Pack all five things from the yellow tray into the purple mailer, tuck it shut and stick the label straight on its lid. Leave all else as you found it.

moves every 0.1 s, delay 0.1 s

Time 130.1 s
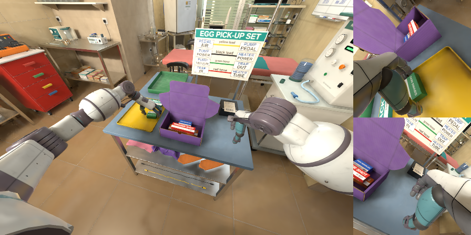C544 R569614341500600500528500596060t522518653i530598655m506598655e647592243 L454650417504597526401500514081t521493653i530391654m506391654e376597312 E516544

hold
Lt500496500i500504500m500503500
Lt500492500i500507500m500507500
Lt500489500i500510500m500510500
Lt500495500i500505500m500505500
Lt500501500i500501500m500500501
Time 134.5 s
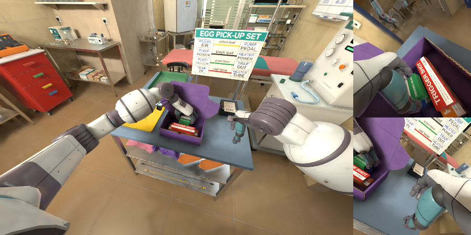C544 R569614341500600500528500596060t522518653i530598655m506598655e647592243 L514642392508597524405500532064t521485653i530400655m506399655e400604322 E516544

L500509499
L500505500501500500500
hold
hold
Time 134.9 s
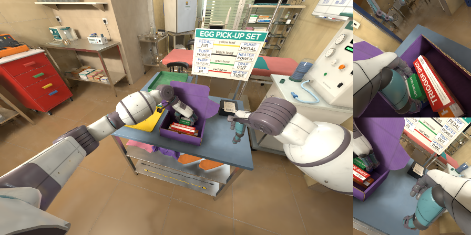C544 R569614341500600500528500596060t522518653i530598655m506598655e647592243 L514644392508597525405500532064t521485653i530400655m506399655e400605321 E516544

L500501501t500489499i500507499m500504499
Lt500496500i500502500m500501500
L500500500t500501500i500499500m500499500
L500499500
L500499501t500501500i500499500m500499500
L500497501i500499500m500499500
L500487500t500502500i500497500m500497500
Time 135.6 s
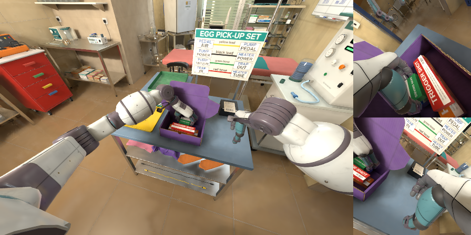C544 R569614341500600500528500596060t522518653i530598655m506598655e647592243 L514643392508597525405500532069t521487653i530398655m506398655e400605322 E516544

L500477498t500506500i500493500m500494500
L497468490i500494500m500494500
L494468482m500497500
L495479486t501501500m500499500
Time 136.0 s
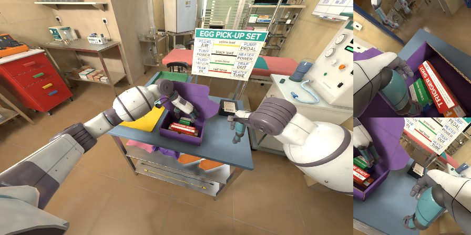C544 R569614341500600500528500596060t522518653i530598655m506598655e646592243 L512631388508596525405500532080t521492653i530392655m506392655e396601322 E516544

L498493495
hold
hold
hold
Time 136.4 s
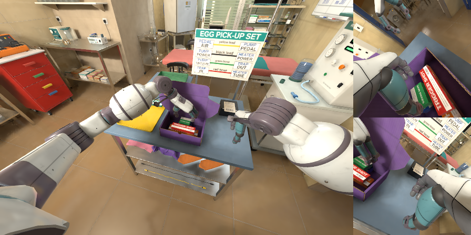C544 R569614341500600500528500596060t522518653i530598655m506598655e647592243 L512630387508596525405500532080t521493653i530392655m506392655e396601322 E516544

hold
L499499499
hold
hold
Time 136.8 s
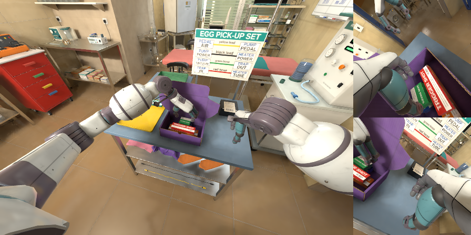C544 R569614341500600500528500596060t522518653i530598655m506598655e647592243 L512629387508597525405500532080t521493653i530392655m506392655e396601322 E516544

L500500500
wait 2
L480499504498492499500t500499500
L459499508497485499500t500495500i500503500m500502500e465493484
L449499510497483499500t500498500i500502500m500501500e459490480
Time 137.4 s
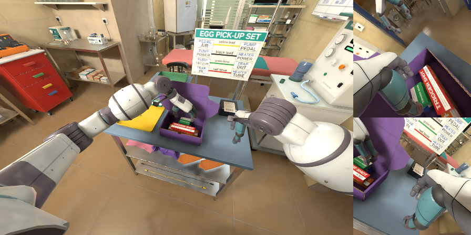C544 R569614341500600500528500596060t522518653i530598655m506598655e646592243 L506629388507597524403501524080t521492653i530392655m506392655e388599319 E516544

L450498510498483498500t500497500
L451498510497482498500t500493500i500505500m500503500
L452499509497482499500t500499500i500501500m500502500
L452499510497483499500t500501500
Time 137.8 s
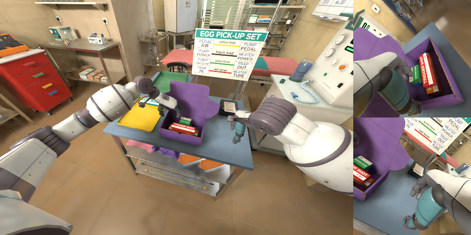C544 R569614341500600500528500596060t522518653i530598655m506598655e647592243 L485628392504598521400504498071t522486653i530396655m506394655e373595310 E516544

L452499510497483499500
L451498510497483499500
L452498510498483499500
L456499512498483499500
